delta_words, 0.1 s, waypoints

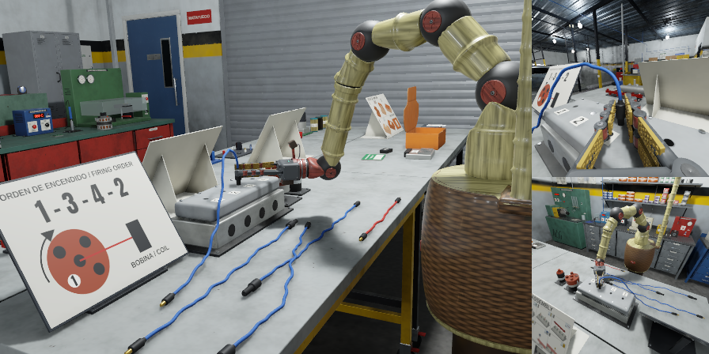R -90 314 1477, -99 -1 -11, -11 -1 99, 18. Base. Camera 480, -1 22 98, 100 4 0

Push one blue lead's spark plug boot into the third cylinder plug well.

R right 1 down 11 near 1 tipright 1 close 17 B500499500
